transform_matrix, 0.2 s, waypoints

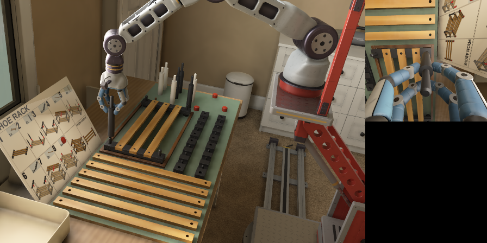R 822 269 189, 0 0 -100, 100 0 0, 18, tips 18 -17 146, 18 17 146, -18 5 142, -18 -6 142. Base. Camera 327 1425 855, 17 -86 -49, -96 -25 11
matrix: -0.001 1.000 -0.001 0.822 1.000 0.001 0.000 0.269 0.000 -0.001 -1.000 0.189; gripper: 0.018; thumb: 0.018 -0.017 0.146; index: 0.018 0.017 0.146; middle: -0.018 0.005 0.142; ring: -0.018 -0.006 0.142
base: 0.000 0.000 0.000

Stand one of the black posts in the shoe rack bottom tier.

matrix: -0.001 1.000 0.007 0.823 1.000 0.001 -0.003 0.270 -0.003 0.007 -1.000 0.187; gripper: 0.003; thumb: 0.018 0.000 0.138; index: 0.018 -0.008 0.134; middle: -0.018 -0.008 0.135; ring: -0.018 0.007 0.135
